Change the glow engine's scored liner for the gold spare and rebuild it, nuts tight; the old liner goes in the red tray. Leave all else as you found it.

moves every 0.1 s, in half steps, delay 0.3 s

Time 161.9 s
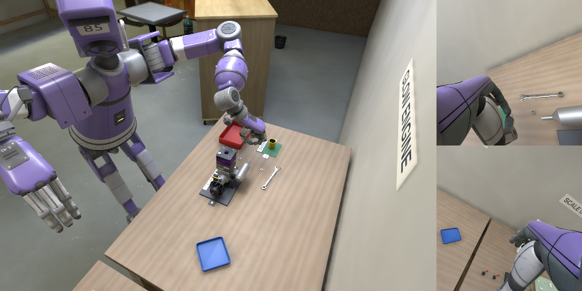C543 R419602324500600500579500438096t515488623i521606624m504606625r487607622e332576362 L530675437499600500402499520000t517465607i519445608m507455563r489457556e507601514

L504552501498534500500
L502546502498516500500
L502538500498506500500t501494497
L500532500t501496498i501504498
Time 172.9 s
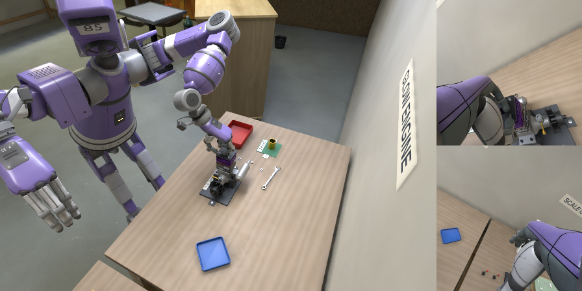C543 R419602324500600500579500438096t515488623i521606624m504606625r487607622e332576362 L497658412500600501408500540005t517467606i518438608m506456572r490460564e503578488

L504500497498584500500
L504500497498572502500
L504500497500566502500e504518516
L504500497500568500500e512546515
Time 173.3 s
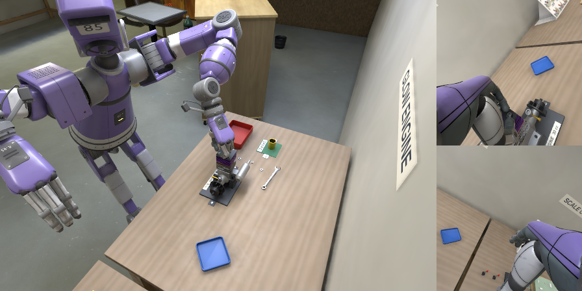C543 R419602324500600500579500438096t515488623i521606624m504606625r487607622e332576362 L498658412500600501468499595005t518468606i518438608m506457574r490460566e505583504

L502500498500568500500e519574507
L502502498500572500500e518584500
L502500498498582500500e515584478
L500504498500596500500
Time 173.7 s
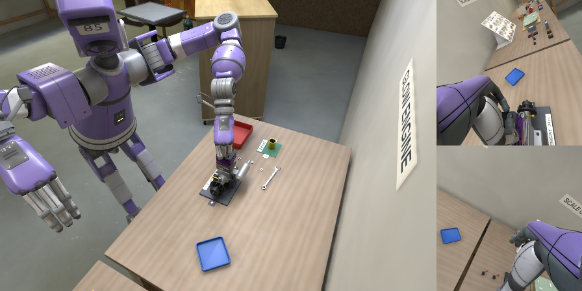C543 R419602324500600500579500438096t515488623i521606624m504606625r487607622e332577362 L498658412500600501510499600005t518468606i518438608m506457574r490460566e508592506

L498500498500606500500
L495500497500614500500
L495502497500616500500
L495504497500614500500e485508391
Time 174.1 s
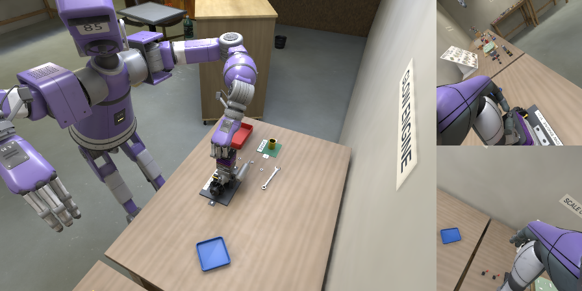C543 R419602324500600500579500438096t515488623i521606624m504606625r487607622e332576362 L498658411501600501573499568005t518468606i518438608m506457574r490460566e510606498

L496504499500582500500
L500500500502536498500
L500500502
hold
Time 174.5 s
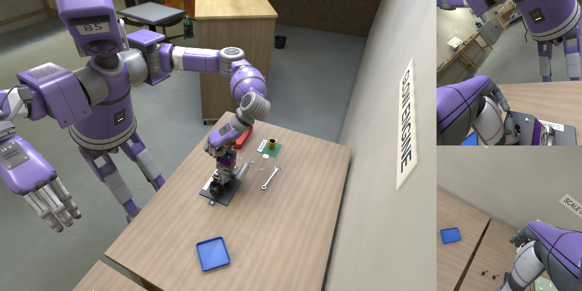C543 R419602324500600500579500438096t515488623i521606624m504606625r487607622e332576362 L497659411499600499600501505005t518468606i518438608m506457574r490460566e508609478

Lt500499500i500502500
Lt500495500i501506500
L500500498
L498500498500498500500i501506500
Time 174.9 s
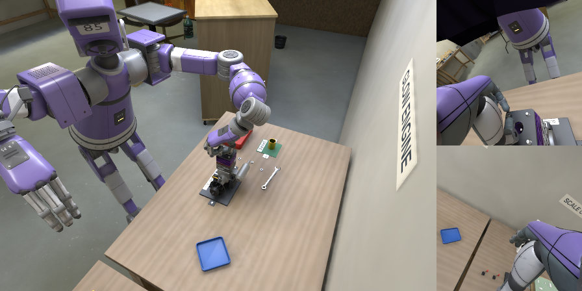C543 R419602324500600500579500438096t515488623i521606624m504606625r487607622e332576362 L497659411500600500600500497005t518468606i518438608m506457574r490460566e508609477

L498502500500496500500t500503499i500501499
L500502500500488500500t500499498i500504497m500500499r500500499
L502502500500476500500m500500497r500500498
L504500499500446498500t500496498r500500497e511496549
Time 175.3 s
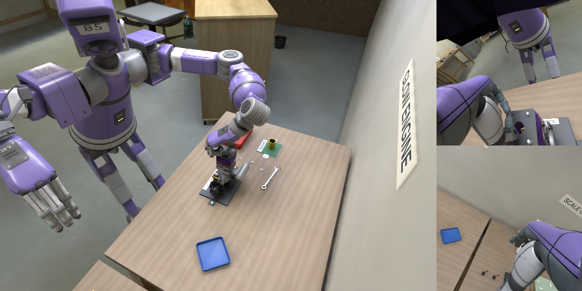C543 R419602324500600500579500438096t515488623i521606624m504606625r487607622e332576362 L497659411500600500600500498000t518465607i519444609m506457574r490460566e508609477

L504500499500412498500t501496498i501505498m500500497r500500497
L506500501498392500500t501495498m500500497r500500497e510488602
L505500503498388500500i501506497m500500497
L505500503498392500500t500494498i501507497m500500497r500499498
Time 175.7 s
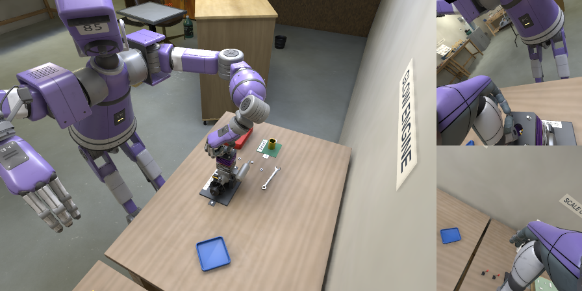C543 R419602324500600500579500438096t515488623i521606624m504606625r487607622e332576362 L497659411501600501597499526000t518465605i519444608m506456571r490460563e510608487

L502502502498402502500i501508496m500500497r500499498e494464563
L502502502498412502500t501493497r500499498
L503502504500416500500i502509495m500499498r500499498
L501502504500422500500t501492497m500499498r500499498
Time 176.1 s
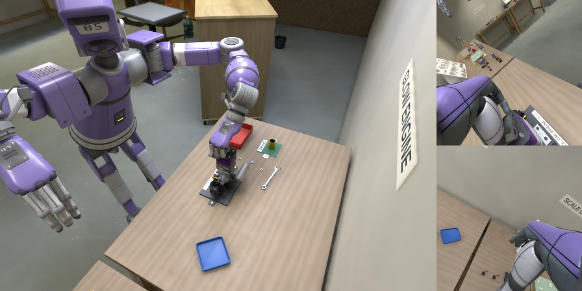C543 R419602324500600500579500438096t515488623i521606624m504606625r487607622e332576362 L498659411501600501550499586000t518464605i518444608m506456567r490459560e509603504

Re500500498 L501504504500422500500e498490502
L499504504500416500500i502510494m500500498r500499498
L498504502500412500500
L498504502500402500500
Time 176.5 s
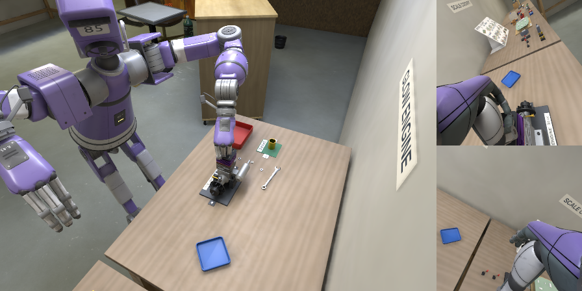C543 R419602324500600500579500438096t515488623i521606624m504606625r487607622e332577362 L498659411500600501493499600000t518464605i519444608m506455565r490458558e508597508

L498504502500394500500e503494421
L498504500502386500500
L498504500502386500500e491490388
L498504500502386500500
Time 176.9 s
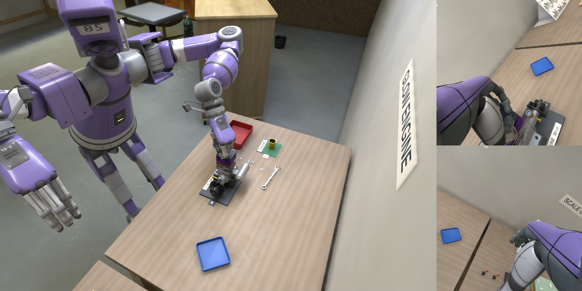C543 R419602324500600500579500438096t515488623i521606624m504606625r487607622e332577362 L498659412499600500432499574000t518464606i521444609m506456563r490457556e509597498

L496504501504384499500e473482389
L496504499504386499500e460450396
Re498500500 L496504499504388499500e447432404
L498504498502384500500e444442415
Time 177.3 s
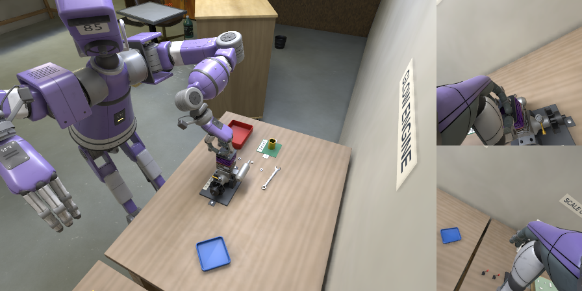C543 R419602324500600500579500438096t515488623i521606624m504606625r487607622e332577362 L498659412499600499400499500000t517465606i521445608m506456563r490457556e506594476

L498504498502384500500e457474433
L500504498502418500500
L500504498502462502500
Lt503492497
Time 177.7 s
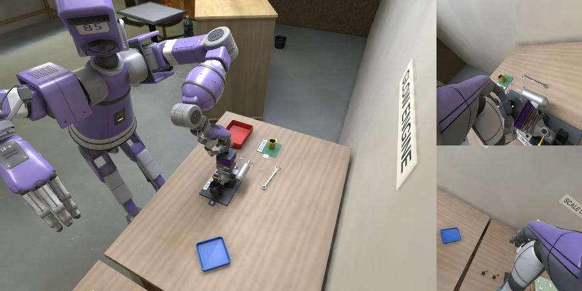C543 R419602324500600500579500438096t515488623i521606624m504606625r487607622e332576362 L497659412500600499431499427000t517465606i521445608m506456563r490457556e496584460

L502504500
hold
Lt501497499i499504498
L502504498t499500500i500499500
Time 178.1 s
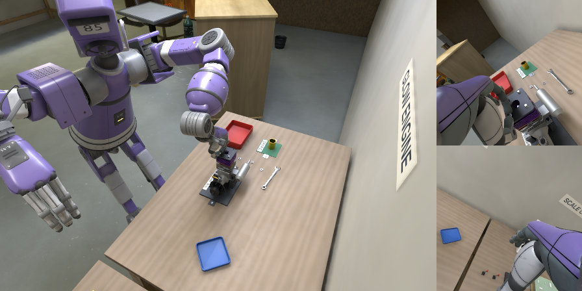C543 R419602324500600500579500438096t515488623i521606624m504606625r487607622e332577362 L497659412500600499453499412000t517465606i521445608m506456563r490457556e495585458

L500502498500510500500t500501500
L500502498502522500500t500502500i500498500
L500500500502552502500t501503500i501497500
L500496500500586502500t500503500
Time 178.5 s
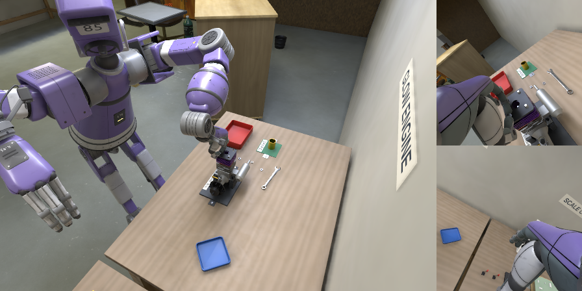C543 R419602324500600500579500438096t515488623i521606624m504606625r487607622e332577362 L497659412501600499451499413000t516465605i521444608m506456563r490457556e495584458

L500494502500606500500t500501500e515470552
L502498502500612500500t500499501i498497500m500501505r500502504
L502500502500612500500m500500506r500503506e523478580
L504502501500614500500t501499501i497499500m500500506r500502507
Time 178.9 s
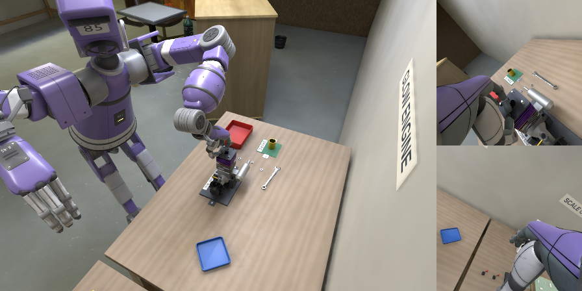C543 R419602324500600500579500438096t515488623i521606624m504606625r487607622e332577362 L497658412500600499418499443005t517468605i522441608m506456563r490457556e497581464

L502500500500614500500t501500500m500500506r500501506e526500603
L502500500500614502500m500501505
L502498500500612502500r500500502
L504500499498608500500e515536599
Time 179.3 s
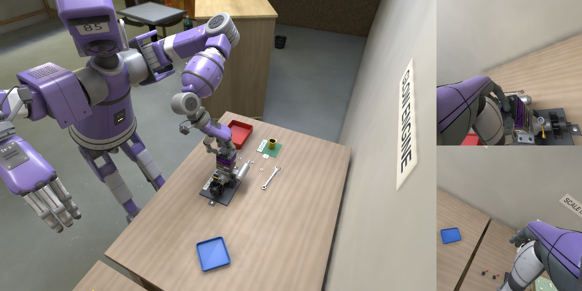C543 R419602324500600500579500438096t515488623i521606624m504606625r487607622e332577362 L498658412500600500402500522005t517467606i519439608m506456570r490460563e502578483

L504502497498598500500
L504502497500584502500
L504500497500574502500
L504498497498570500500e504520518
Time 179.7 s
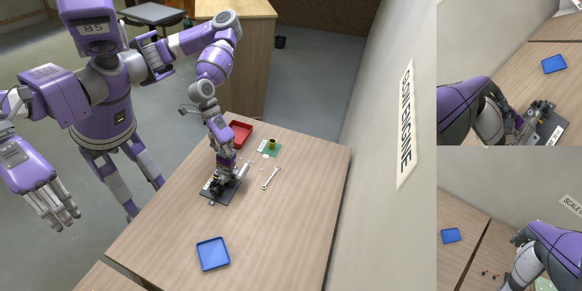C543 R419602324500600500579500438096t515488623i521606624m504606625r487607622e332577362 L497658412500600501448499586004t518467606i518439608m506457574r490460566e506584502

L504500497498570500500e512548515
L504500497500568500500e519572506
L500502498500574500500e518586496
L500498498500586500500e514578472
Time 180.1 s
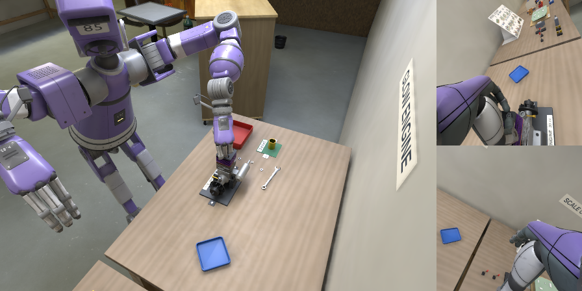C543 R419602324500600500579500438096t515488623i521606624m504606625r487607622e332577362 L498658412500600501500499600004t518467606i518439608m506457574r490460566e507588506

L500502498500598500500
L497502496500606500500
L495500497498614500500e499520403
L496504499500616500500
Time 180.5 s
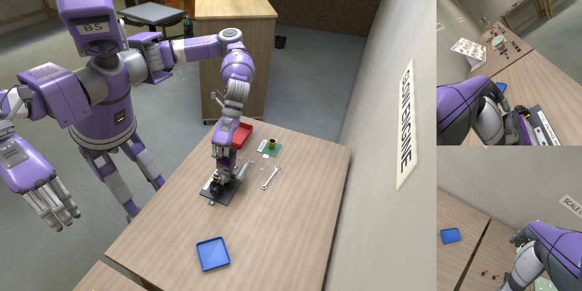C543 R419602324500600500579500438096t515488623i521606624m504606625r487607622e332577362 L498658411500600501554499584004t518467606i518439608m506457574r490460566e510604501

L496504499500612500500
L496506499502572500500
L498502498502530498500
L502500502
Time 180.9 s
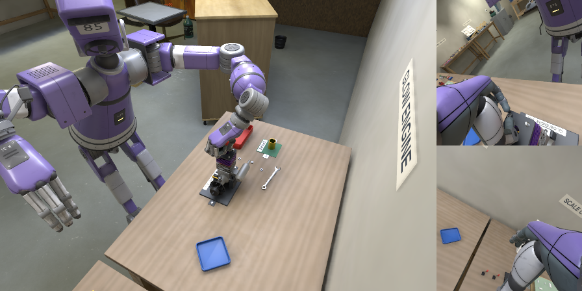C543 R419602324500600500579500438096t515488623i521606624m504606625r487607622e332576362 L497658411500600500598500519004t518467606i518439608m506457574r490460566e508609480

hold
hold
hold
L498500500500498500500t500495500i500505499
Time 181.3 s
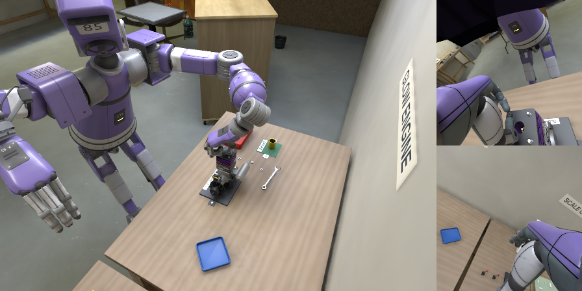C543 R419602324500600500579500438096t515488623i521606624m504606625r487607622e332576362 L497659411500600500600500496004t518467606i518439608m506457574r490460566e507609477

L498500500500496500500
Li500505500
L500500498500496500500t500502500i500501500e501492504
L500500498500484500500t501499498i501503498r500500499
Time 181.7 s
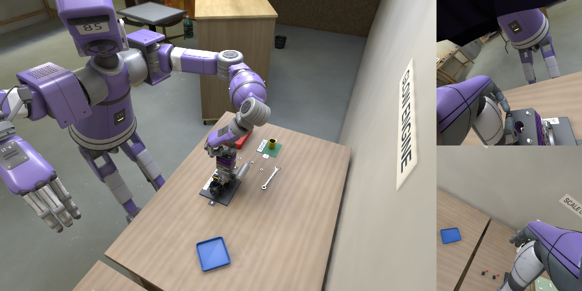C543 R419602324500600500579500438096t515488623i521606624m504606625r487607622e332576362 L497659411500600500600500497001t518465606i518442608m506457574r490460566e508609477

L500500500500468500500t501495496i502506496m500500497r500500497
L502500500500436498500t501491495i502508495
L504500501500406498500m500500497r500500497e512492589
L504500501500388500500i500509496m500500497r500500497
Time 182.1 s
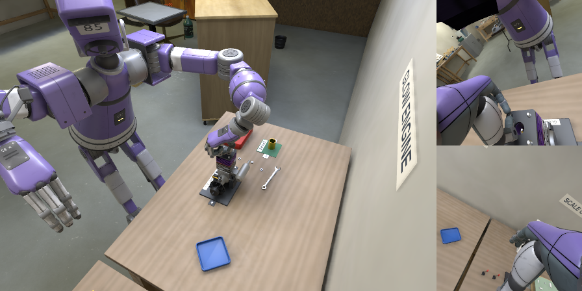C543 R419602324500600500579500438096t515488623i521606624m504606625r487607622e332577362 L497659411500600500600500506000t518465606i519444607m506457574r490460565e508608480

L505500503498388502500m500500497e501476597
L503502504498398500500m500500497r500500497
L502502502500408500500i502509495m500500497e492454558
L502502502500414500500m500500497r500499497
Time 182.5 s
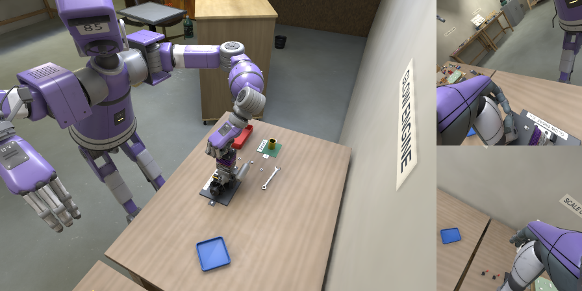C543 R419602324500600500579500438096t515488623i521606624m504606625r487607622e332577362 L498659411501600501574498567000t518464605i519444608m506457569r490460561e510605499

L502502502498418500500
L501502504500422500500m500499498
Re500500502 L499504504500418502500m500499498r500499499e502510500
L498504502500408500500e506524481
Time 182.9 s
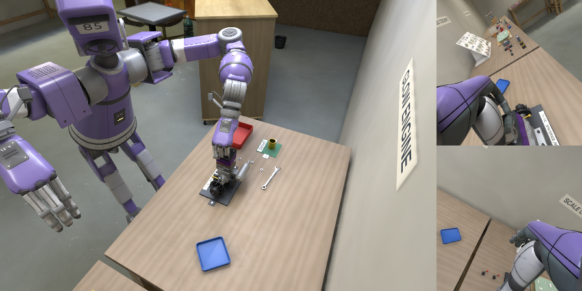C543 R419602324500600500579500438096t515488623i521606624m504606625r487607622e332576362 L498659411501600501517499599000t518464606i519444608m506457565r490459558e508596507

L498502502500400500500
L498502502500394500500t501492497m500499499r500499499
L498502502500388500500e502494409
L498502500502386500500
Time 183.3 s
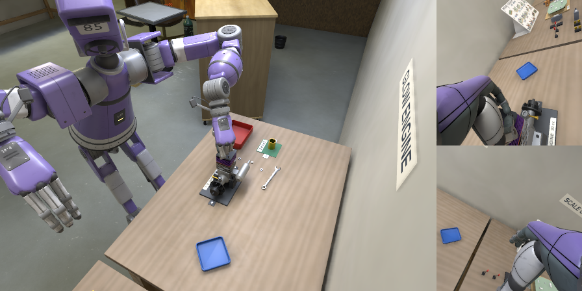C543 R419601324500600500579500438096t515488623i521606624m504606625r487607622e332575362 L498659412500600501456499590000t518464605i519444608m506456563r490458556e509598504

L498502500502388500500e487494387
L498504500502386500500e477480390
L496504499504386499500e463450392
Re498502500 L496504499504388499500e450434400
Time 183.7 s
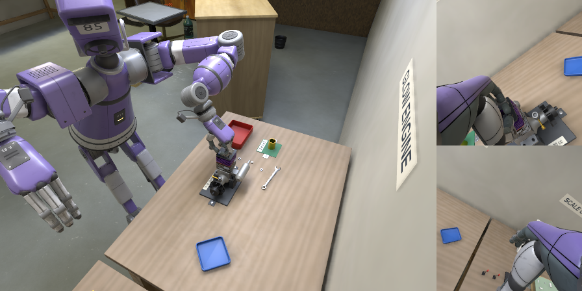C543 R419602324500600500579500438096t515488623i521606624m504606625r487607622e332576362 L498659412499600499405499531000t518464606i519444608m506455562r490457556e508597484

L498504498504386499500e448444412
L500502498502386500500e456472427
L500502498502400500500
L500502498502442502500
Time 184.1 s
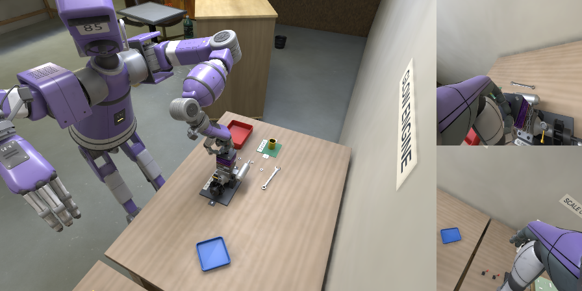C543 R419602324500600500579500438096t515488623i521606624m504606625r487607622e332576362 L497659413499600499413499451000t517465605i519444608m506455562r490457556e499586464

L502502498502478502500
hold
hold
Lt502494498i501506496
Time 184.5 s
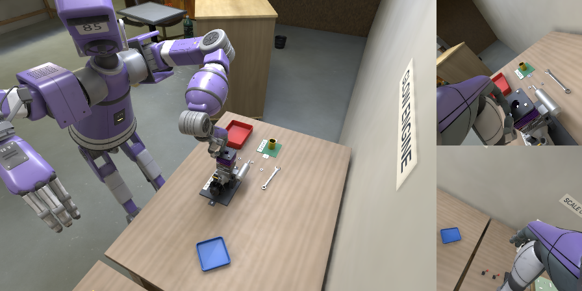C543 R419602324500600500579500438096t515488623i521606624m504606625r487607622e332576362 L497658412500600499452499412000t517464606i519444608m506455562r490457556e496586458

L502502498500502502500t500499499i500502499
L502502498500512502500t500501500i500499500
L502500498500528502500t500502500i500498500
L500498500500562502500t500503501i500497500e503476522
L500496500500594500500t500503500
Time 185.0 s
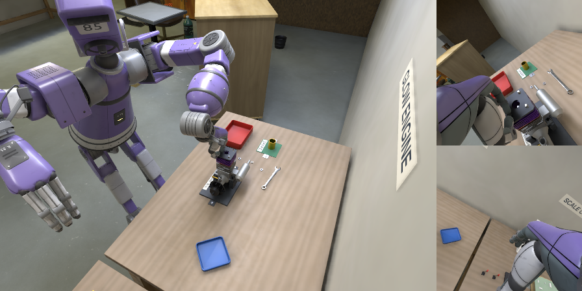C543 R419602324500600500579500438096t515488623i521606624m504606625r487607622e332576362 L497659412500600499450499413001t517465605i519444608m506455562r490457556e496586458

L500496502502612500500t500501500i499497500m500501502r500501502
L502498502500616500500m500501506r500501505e522480570
L502500502500614500500t501499501r500501505
L502500502500614500500m500500506r500501506e525494594
